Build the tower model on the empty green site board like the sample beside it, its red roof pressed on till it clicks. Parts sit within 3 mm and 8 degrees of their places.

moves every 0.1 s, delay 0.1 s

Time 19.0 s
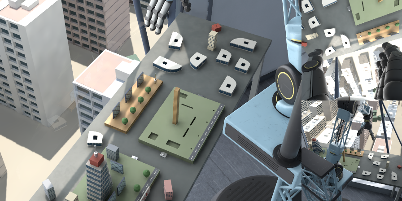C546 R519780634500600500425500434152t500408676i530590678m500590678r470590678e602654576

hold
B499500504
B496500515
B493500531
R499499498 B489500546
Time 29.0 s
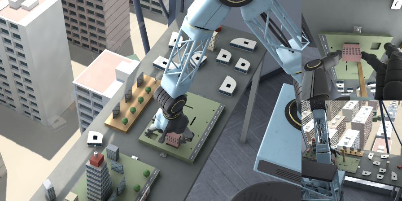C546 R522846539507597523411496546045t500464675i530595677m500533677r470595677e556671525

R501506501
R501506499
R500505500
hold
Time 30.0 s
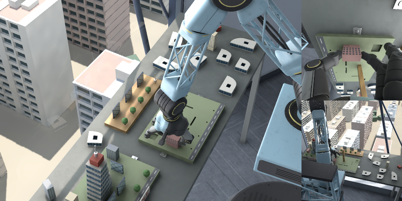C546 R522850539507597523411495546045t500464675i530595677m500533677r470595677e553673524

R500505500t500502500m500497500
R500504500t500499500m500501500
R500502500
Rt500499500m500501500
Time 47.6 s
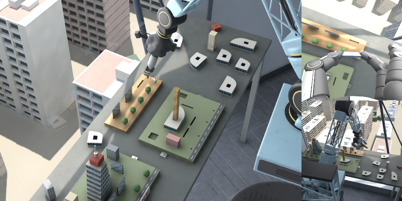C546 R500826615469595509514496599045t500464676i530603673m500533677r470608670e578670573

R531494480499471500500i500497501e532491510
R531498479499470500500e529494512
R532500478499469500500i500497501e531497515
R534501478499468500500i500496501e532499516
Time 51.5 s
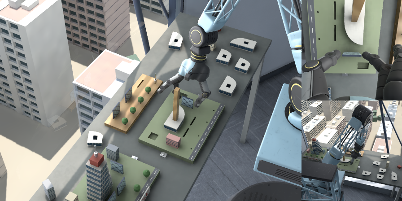C546 R538849590483595474412497547060t500457676i530614665m500540678r470616664e600679600

R500495500i500506495r500507494
R500488500
R500472500i500501499
R500457500i500504496
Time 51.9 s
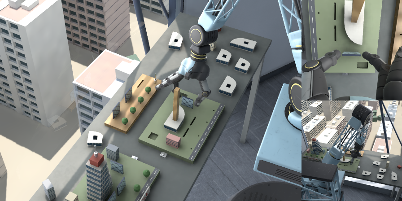C546 R538847590483595474412497547060t500457676i530622659m500540678r470624657e601678598

R499447499
R496444497500500500500
R486443490
R476442481t500502500i500503498m500499500
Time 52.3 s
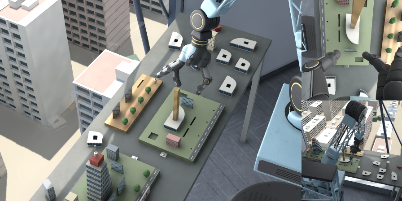C546 R537827590482595475412496547060t500457676i530622659m500540678r470625657e609665584

R465445471t500505500m500495500
R458450466t500509500m500492500
R455463463t500505500m500491500
R455478463t500505500m500496500
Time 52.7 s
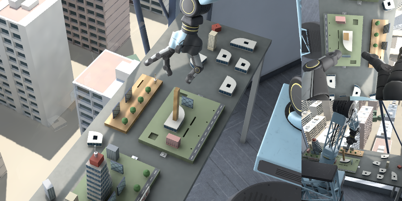C546 R525805579483595475412496547052t500461676i530624657m500537678r470625657e610656565

R455492463t500505500m500496501
R454498463t500504499i500499501m500497499r500499501
R455500462t500501500i500501500m500499500r500500499
R456500463499501500500t500501500m500498500
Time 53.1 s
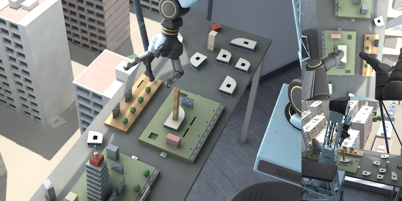C546 R507799564483595475412497547041t500467676i530624657m500531678r470625657e602656561

R456500464500504500500t500504499i500497502m500495499r500499500e471509499
R456500464500509500500t500501500i500499501m500499500r500503497
R461500466500515500500i500502498m500501500r500503497
R467500470500520500500m500503501r500503497
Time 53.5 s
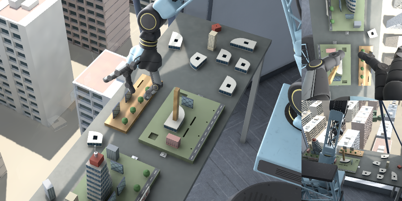C546 R489799549483595475415498552035t500469675i530621661m500527677r470619662e589660560

R470499473500522499500i500503497e481501481
R471499475500523499500r500506494
R471500476500522499500i500503497
R472500475500522500500
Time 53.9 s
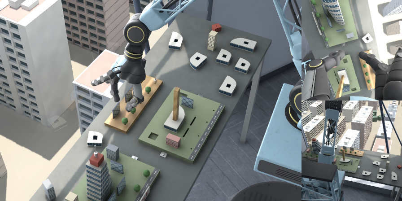C546 R476799538478596481434500575038t500468676i530622659m500530678r470617663e580661552

R472500475499522500500
R472500476499522500500
R472500476500522499500
R472499474500522499500
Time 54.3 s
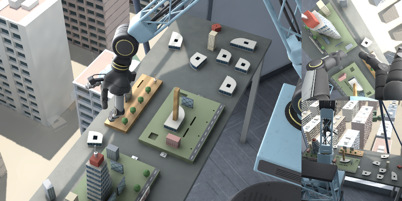C546 R464799528474596487460502592038t500468676i530622659m500530678r470619662e572662541

R470499473499523499500
R469501474499523500500
R468507473499524500500
R469512472499525500500
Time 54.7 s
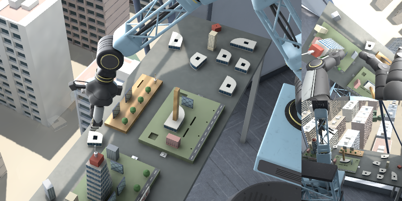C546 R452799517473596494491504600038t500468676i530622659m500530678r470619662e564665528

R467521471499526500500
R464533470499527500500
R462544468499528501500r500503497e459541455
R462548468499529501500
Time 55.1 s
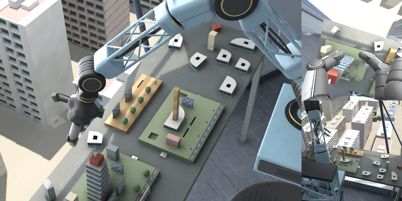C546 R438807506474596501527506596038t500468676i530622659m500530678r470619662e551675512

R464547469499528501500r500503497
R466545470499527501500r500503497
R466545471499526502500
R470540474499523502500r500505496
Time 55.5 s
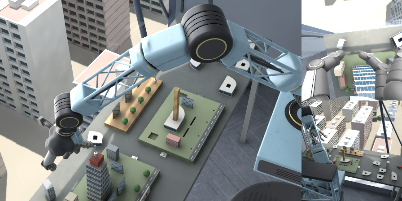C546 R423826493476597510563508578038t500468676i530622659m500530678r470616664e535695493

R479529482499516502500
R487516490499509502500
R495505497r500505496
R499501499500501501500r500505496
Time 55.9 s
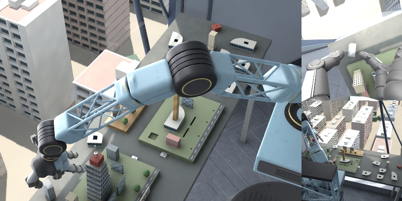C546 R414839485478597514580509560038t500468676i530622659m500530678r470620661e528712483

hold
hold
hold
R501500502r500502498
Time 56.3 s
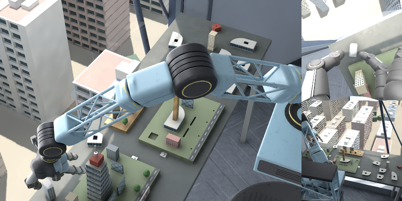C546 R414839484477596514580510559038t500468676i530622659m500530678r470623659e528713482

R502501502499500499500
R502503502
R500507501
R500513500
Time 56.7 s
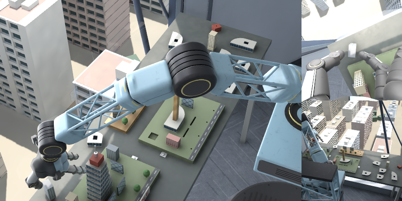C546 R414840485478597513580510559038t500468676i530622659m500530678r470623659e527712483

R500516500r500503497
R501517500
R500515500t500501500i500502498m500498500r500502498
R500511500t500504500m500495500
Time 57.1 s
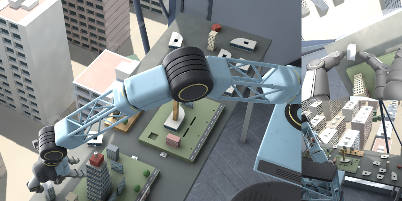C546 R414847485478597513580510559038t500468676i530622659m500530678r470622659e526716482

R500506500t500508500m500492500
R501502500t500511500i500503497m500490500
Rt500511500m500490500
Rt500502500i500503497m500495499r500502498
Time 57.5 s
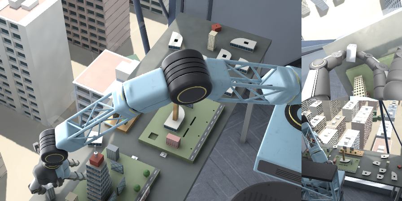C546 R414849485478597513580510559022t500476676i530621660m500521678r470622660e525718482

Rt500503498i500500499m500492496r500499501
Rt500505497i500496504m500488494r500495504
R500495500i500493505m500489496r500492506
R501488501t500508498i500493505m500489497r500491507
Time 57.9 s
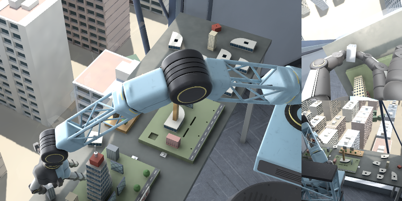C546 R414849485478597513580510559020t500476675i530617664m500520677r470618663e525718482

R505472506500496500500i500492505r500492506e509476510
R511459512500491500500i500492505r500492505
R520451521500483500500i500492505m500488496r500497502e523450522
R528454529500477500500t500506498i500492505r500498501e527447531
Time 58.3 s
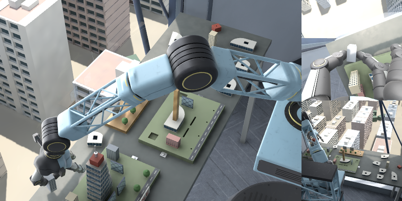C546 R417837488477597512575510566019t500477675i530607670m500520678r470607670e528709485

R531463532500473499500i500493504r500496502
R532474535499472499500
R532486534499472499500r500496502
R531494533500473499500i500498501r500495502
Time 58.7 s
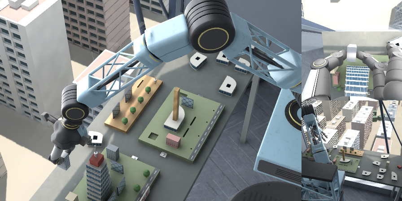C546 R429823501474596502545510589019t500477675i530600675m500520678r470603672e539689501

R531497532500474499500e514481546
R530499532499474499500r500495502e513485539
R530500532499474499500i500499500r500495502e513487535
R529500531500473499500e513490532
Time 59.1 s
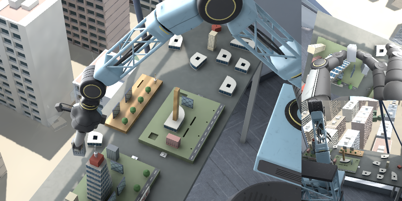C546 R443822515475596492505510599019t500477675i530598675m500520678r470597675e547679523

R529500532500473499500e512491531
R529500532499474499500i500497501e513493534
R530500532499474499500
R531501533500472499500
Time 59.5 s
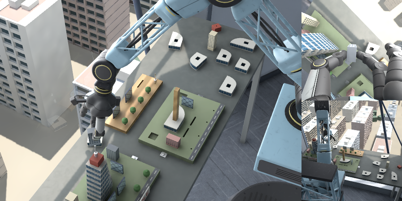C546 R454822526479597485473510596019t500477675i530596676m500520678r470595676e551676532

R531499534500471500500
R533500535500470500500
R535500537499469499500
R537500539499467499500
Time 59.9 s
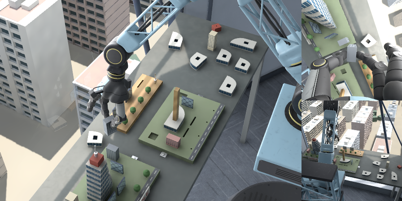C546 R467822540487597478436508577019t500477675i530595676m500520678r470595676e557674549

R537500540500466499500
R537500540500466499500
R537500539500466499500
R537500539499466499500
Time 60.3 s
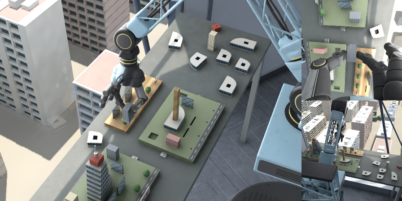C546 R482822556499597475408509539019t500477675i530595676m500520678r470595676e564674564

R538500539500465499500
R538500539500465500500
R537500538500466500500
R537500539500466499500
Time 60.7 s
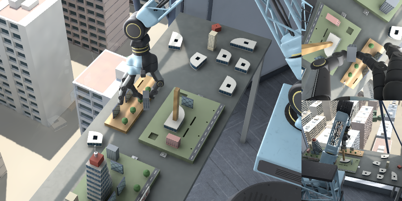C546 R498822572510597477401508491019t500477675i530595676m500520678r470595676e572675574

R537500538500466499500
R537500538500466499500
R538500538500466500500
R538501538501466500500e521497513
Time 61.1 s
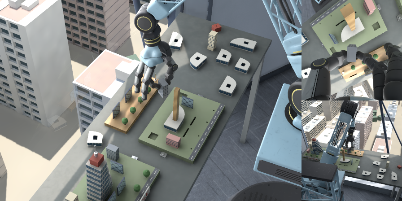C546 R513822588520597484416508446019t500477675i530595676m500520678r470595676e579675581

R538503537501466500500
R533513532500470500500
R527527526500476499500
R516540516501486499500
